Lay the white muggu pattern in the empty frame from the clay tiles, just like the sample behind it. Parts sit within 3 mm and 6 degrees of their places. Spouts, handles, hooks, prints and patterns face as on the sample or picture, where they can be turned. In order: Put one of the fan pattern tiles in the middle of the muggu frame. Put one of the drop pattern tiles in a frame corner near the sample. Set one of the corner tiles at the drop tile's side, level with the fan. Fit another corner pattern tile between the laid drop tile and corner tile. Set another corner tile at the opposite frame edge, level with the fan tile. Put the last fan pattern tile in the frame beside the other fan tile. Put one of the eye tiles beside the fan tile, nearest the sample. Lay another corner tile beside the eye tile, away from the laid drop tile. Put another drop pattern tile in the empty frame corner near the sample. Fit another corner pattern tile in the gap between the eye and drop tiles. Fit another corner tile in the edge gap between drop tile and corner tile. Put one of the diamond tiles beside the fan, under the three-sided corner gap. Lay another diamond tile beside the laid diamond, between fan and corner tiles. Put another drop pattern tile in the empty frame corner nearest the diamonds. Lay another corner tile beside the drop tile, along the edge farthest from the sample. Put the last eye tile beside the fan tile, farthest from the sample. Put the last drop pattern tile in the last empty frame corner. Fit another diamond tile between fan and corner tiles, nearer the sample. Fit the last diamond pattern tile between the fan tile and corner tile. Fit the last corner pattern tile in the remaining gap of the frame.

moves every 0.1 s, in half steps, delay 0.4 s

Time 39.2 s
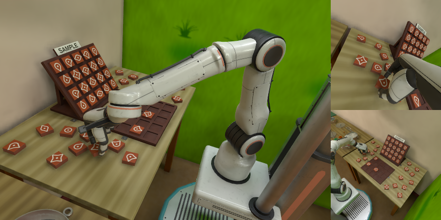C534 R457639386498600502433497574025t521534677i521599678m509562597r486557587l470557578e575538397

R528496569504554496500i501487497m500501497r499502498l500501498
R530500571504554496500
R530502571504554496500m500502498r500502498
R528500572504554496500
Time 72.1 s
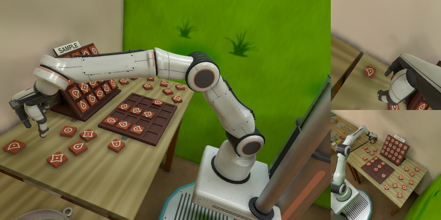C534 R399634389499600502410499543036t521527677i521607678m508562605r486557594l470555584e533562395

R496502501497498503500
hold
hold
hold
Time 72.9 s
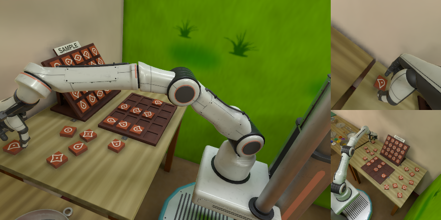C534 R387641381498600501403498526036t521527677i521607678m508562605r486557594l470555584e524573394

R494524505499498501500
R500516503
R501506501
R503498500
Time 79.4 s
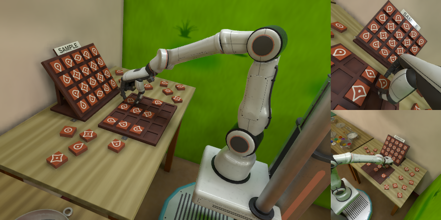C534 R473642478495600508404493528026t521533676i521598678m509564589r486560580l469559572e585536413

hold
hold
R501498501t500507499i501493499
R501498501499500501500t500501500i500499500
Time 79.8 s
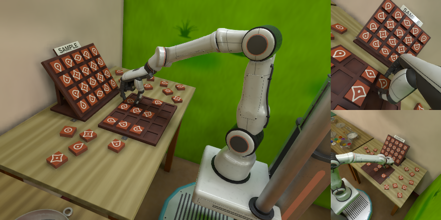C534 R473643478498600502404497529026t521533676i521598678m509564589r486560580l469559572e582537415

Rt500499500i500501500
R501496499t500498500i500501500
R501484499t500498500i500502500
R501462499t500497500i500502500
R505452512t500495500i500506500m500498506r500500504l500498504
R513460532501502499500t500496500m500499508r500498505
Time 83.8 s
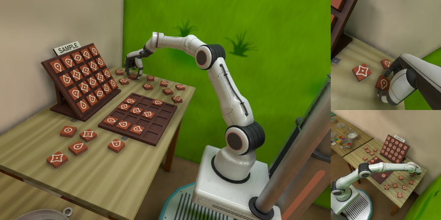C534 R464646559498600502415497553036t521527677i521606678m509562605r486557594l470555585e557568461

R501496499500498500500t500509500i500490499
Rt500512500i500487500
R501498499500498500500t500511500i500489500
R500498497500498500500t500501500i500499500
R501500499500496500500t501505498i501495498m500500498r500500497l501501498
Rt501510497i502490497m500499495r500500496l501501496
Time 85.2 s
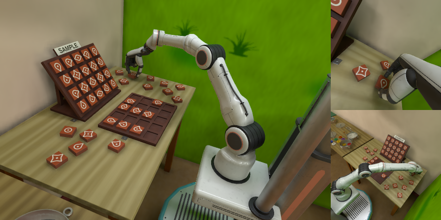C534 R464641559498600502413497550025t521534676i522599678m509561598r486557588l470557579e557568461

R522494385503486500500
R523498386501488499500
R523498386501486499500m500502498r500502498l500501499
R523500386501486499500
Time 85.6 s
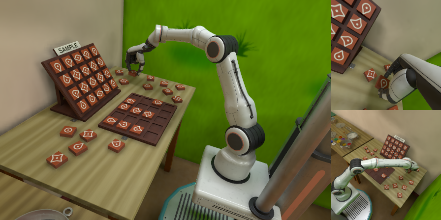C534 R467632543497600504412495548024t521534677i521599678m509561593r487558583l470558575e564553448

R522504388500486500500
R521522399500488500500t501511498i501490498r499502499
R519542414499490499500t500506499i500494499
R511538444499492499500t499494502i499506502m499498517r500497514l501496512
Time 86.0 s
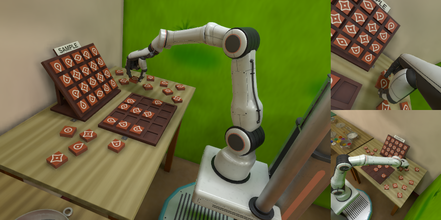C534 R472632518496600507408493539025t521534677i521599678m509563590r486559580l469559573e574542430

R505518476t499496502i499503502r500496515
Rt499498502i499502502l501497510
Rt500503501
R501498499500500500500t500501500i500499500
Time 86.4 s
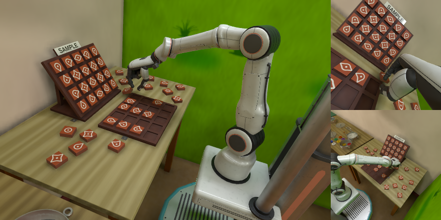C534 R477636497495599509405492531005t522548674i523585676m509564589r486561579l469560572e582537418

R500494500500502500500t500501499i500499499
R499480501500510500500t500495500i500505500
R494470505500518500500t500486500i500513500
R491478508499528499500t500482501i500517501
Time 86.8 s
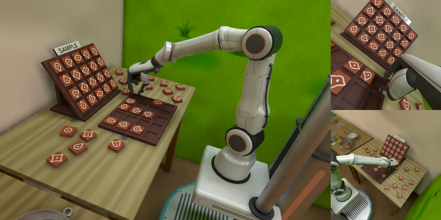C534 R477639494495600508405492529009t521545677i522589678m508562606r486557594l470556585e583537417

R490492509499534499500i500513500
R487498509499534499500
R487498509500536500500i499502500
R487500509500536500500
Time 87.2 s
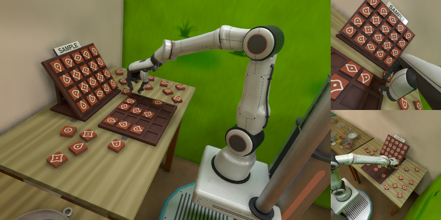C534 R477635494495599509407492536016t521540676i522593678m508562606r486557594l470556585e584537416

R487500509500534500500
R488498511499536499500
R490500509499536499500
R488498511500536500500
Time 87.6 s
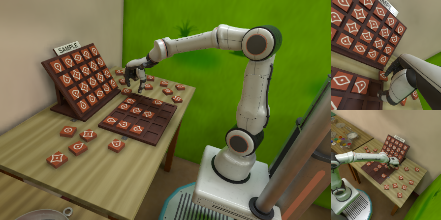C534 R474634497498600507419494559036t521527677i522606678m508562606r486557594l470556585e582537416

R488500511500536500500
R488498511499534501500
R490500509499534501500
R490500509500536500500
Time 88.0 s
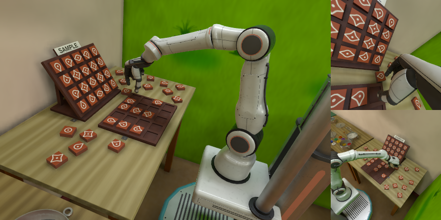C534 R471634499500600506438495578036t521527677i522606678m508562606r486557594l470556585e578538417

R488500508499536499500
R487500509499534499500
R488500511499534501500
R490500509499536501500
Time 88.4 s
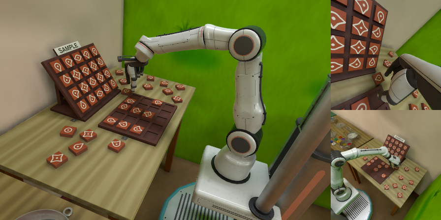C534 R469634501500600504460496592036t521527677i522606678m508562606r486557594l470556585e572540419

R490504509500534500500
R490522507500530500500
R493536507499524501500
R496530504500516500500
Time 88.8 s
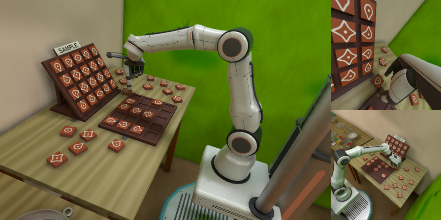C534 R466634503500600503486497599036t521527677i522606678m508562606r486557594l470556585e564543422

R499516501500508500500
hold
hold
hold
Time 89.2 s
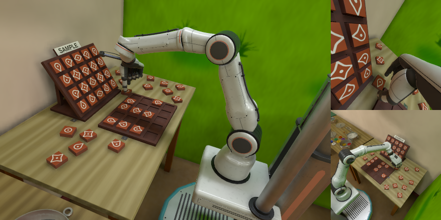C534 R463639505500600502509498600036t521527677i522606678m508562606r486557594l470556585e555548425

hold
hold
R503502503500502500500
R500508511500506500500
R499516517501510499500
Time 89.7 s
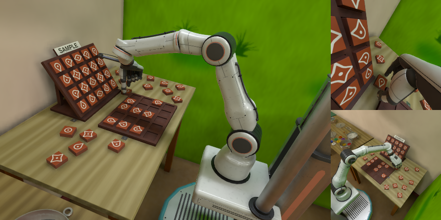C534 R463641505500600502513498599036t521527677i522606678m508562606r486557594l470556585e553549426

R500520511
R503520503500502500500
R501510499
hold
hold
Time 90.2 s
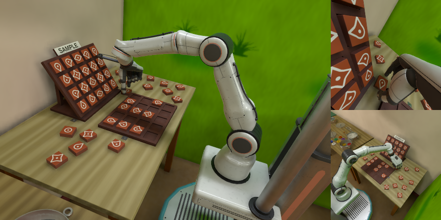C534 R463643507501600502517497599036t521527677i522606678m508562606r486557594l470556585e551551428

R503498500
hold
hold
Rt500503500i500498500
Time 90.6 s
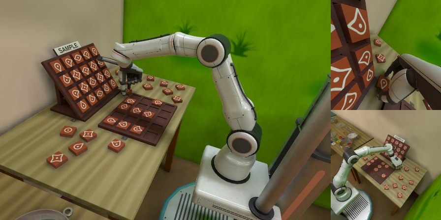C534 R463646508501600502518497598036t521527677i522606678m508562606r486557594l470556585e550552428

R501498499500498500500t500509500i500493500
R501498499500496500500t500514500i500487500
Rt500513500i499487500
R501498501500498500500t500501499i499498499
R501500501500498500500t501505498i501494498m500500498r500500498l500500499
R501500499500496500500t501510497i502489497m501499495r500500496l501500496
R501494499t501514497i502487497r500500496
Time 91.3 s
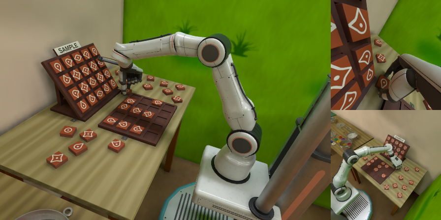C534 R463646508501600502516497599025t521534678i522600679m508562606r486557594l470556585e550552428

R501472499m500500495r500500496l501501496
R503448500501498501500t501514497i501487497m500500495r500500496l501501496
R506440495501492501500r500501496
R510448491500484500500m500500496r500501496l501501497
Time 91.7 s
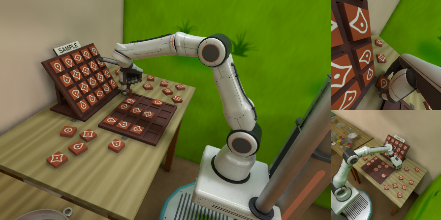C534 R463646508501600502514498599025t521534677i522600678m509561602r486557591l470556582e551551428

R515460486500470497500m500500496r500501496l500501497
R519472482500456497500
R521484481501448499500m500500496r500501496l500501497
R519492480503448500500
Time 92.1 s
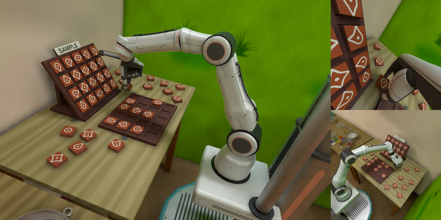C534 R463636507500600503510497599024t521535677i521599678m509561597r486557586l470557578e554549426

R519498480503448500500m500501497r500501497l500501498
R522500480503448500500m500502498r499502498l500501498
R522498480500448500500
R519498480500450500500
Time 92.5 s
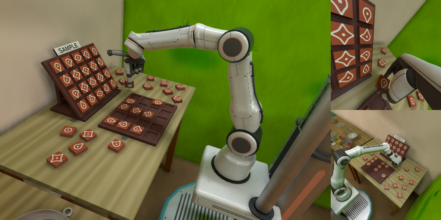C534 R467631504502600504477496597024t521535677i521599678m509561592r486558582l470558574e565543422

R519498482501454501500t500513497r500502499
R518498484501458501500
R516498485500460503500
R515500486500462503500
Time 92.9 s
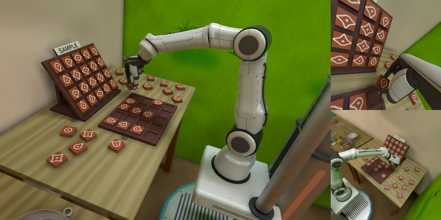C534 R471632499501600506441495581025t521535677i521599678m509563589r486560580l469559572e576538418

R515498486500464503500
R515512486500464500500
R515532486500464500500
R510540488499468501500
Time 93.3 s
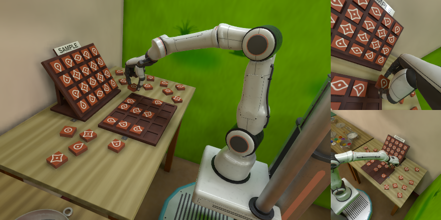C534 R474632496498600508419494559025t521535676i521599678m509563589r486561579l469559572e582537415

R507528493500480503500
R504514496499492501500
R501504499499498501500
hold
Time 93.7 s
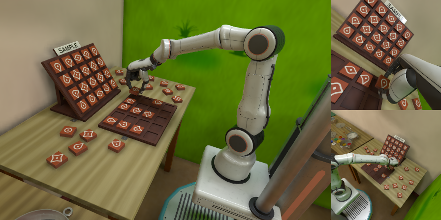C534 R477636494496600509407493535025t521535676i521599678m509563589r486561579l469559572e584537415

hold
hold
hold
R501508501
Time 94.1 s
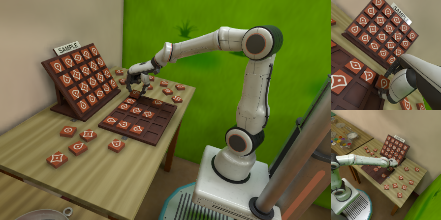C534 R477639493494600508405492529025t521535676i521599678m509563589r486561579l469559572e583537417

R501516501500502503500
R503516500
R503510497
R501506499494500497500
R500504503486500494500
R500504506
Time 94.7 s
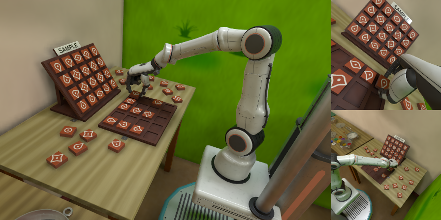C534 R477641493494599508405492530025t521535676i521599678m509563589r486561579l469559572e583537418

R500502503496500498500
R503500500
hold
hold
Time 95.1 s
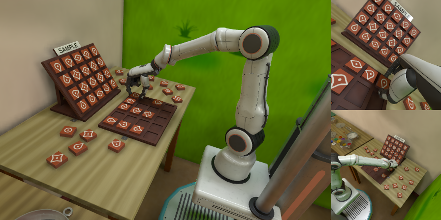C534 R478643493496600503405495530025t520535676i521599678m509563589r486561579l469559572e581538420

hold
Rt500506499i501493499
R501500499499500501500t500499500i500499500
Ri500501500
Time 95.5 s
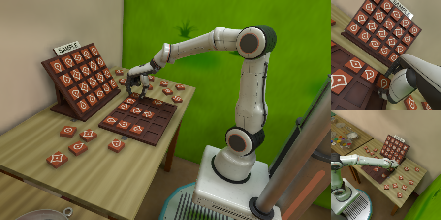C534 R478643493497600501405497530025t521535676i521599678m509563589r486561579l469559572e580538421

R500498500t500498500i500501500
R501486499t500497500i500502500
R501468499t500497500i500502500
R501450499503500500500t500494500i500504500m500499506r500498505l501498505
R501446499t501495500m500498510l500498504
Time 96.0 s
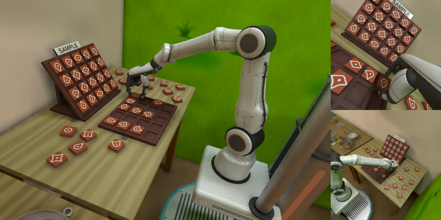C534 R478643493496600500405497530027t520534676i521602678m509563589r486561579l469559572e580538421

R500454500m500498511r500497510l501497508
R501476501m500500509l500499504
Rm500501506r500500505
Rr500500503l501500502
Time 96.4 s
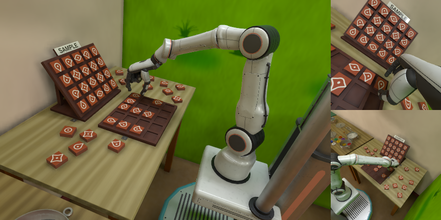C534 R478636493496600502405496530033t520529676i521605678m509563593r486560582l469558574e582538419

Rm500500502r500500503l501500502
Rl501500502 B500497500
Rr500499502l500500503 B500487500
B500473500
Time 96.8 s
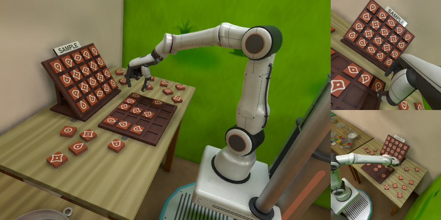C534 R478632494497600502405496530036t521527676i521606678m509562604r486558590l469556580e583537418

B500459500
Rl501499501 B501449500
B501442501
B501440501
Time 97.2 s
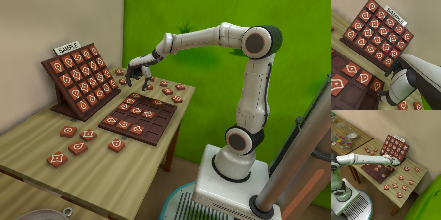C534 R478632496497600502405496530036t522527676i521606678m509562605r486557593l470556583e584537420

B500440500
B500443500
B501452500
B501462500
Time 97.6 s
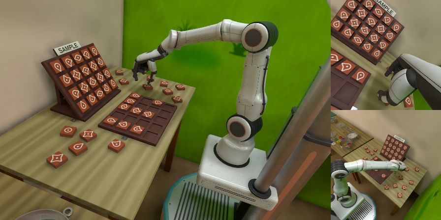C534 R485632518497600502405496530036t521527676i521606678m509562605r486557594l470555584e590537440

B500475500
B500489501
hold
hold
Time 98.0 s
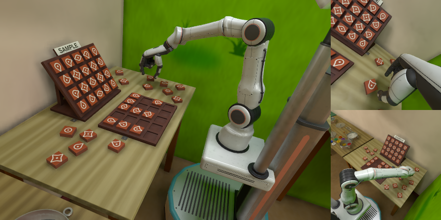C534 R492632541496600501405496530036t521527676i521606678m509562605r486557594l470555584e596537463

hold
hold
hold
hold
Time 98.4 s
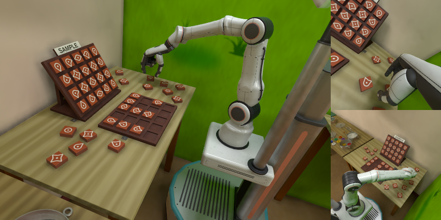C534 R493632544496600501405496530036t521527676i521606678m509562605r486557594l470555584e598537469

R503498500
R521500502500496500500
R542504508500490500500
R566516513499484499500
R584530515499478499500
R583536514499478499500
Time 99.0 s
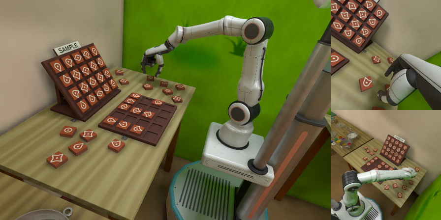C534 R493632544497600502405496530036t521527676i521606678m509562605r486557594l470555584e598537469

R573532512499482499500
R548522508497488497500
R527512505
R510504502500498497500
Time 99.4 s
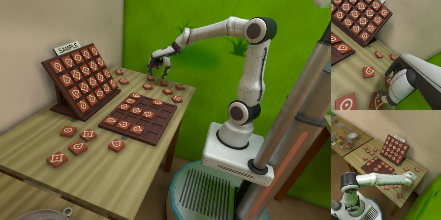C534 R506635547497600501402497519036t521527676i521606678m509562605r486557594l470555584e602537469

hold
hold
hold
R501500499
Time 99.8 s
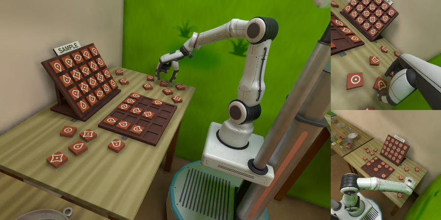C534 R517640549497600500401497510036t521527676i521606678m509562605r486557594l470555584e603537470

hold
hold
hold
R499502499500498500500
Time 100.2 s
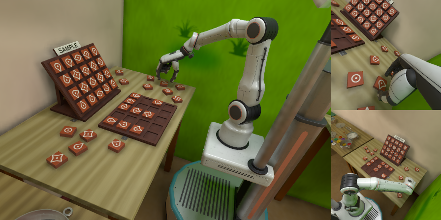C534 R517641549498600501400498509036t521527676i521606678m509562605r486557594l470555584e603537470

R494512500500496500500
R494522500500496500500
R497524500
R499518499
R501510499
hold
